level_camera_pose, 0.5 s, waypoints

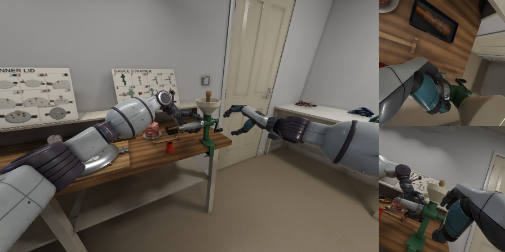R 211 240 595, -55 62 56, -29 -77 57, 76, tips 21 9 153, 30 106 155, 6 106 155. L 55 276 681, 97 22 -5, 18 -90 -39, 52, tips 22 -18 153, 30 -90 155, 5 -89 154. Base. Head -4 23. Camera 1265, 0 39 92, 100 0 0
R553560399445562556471423557076t500500500i500500500m500500500 L514569420597522495518410461052t500500500i500500500m500500500 B500500500 E500500

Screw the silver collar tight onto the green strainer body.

L514569420589544514537451421037t500480497i500513498m500505499
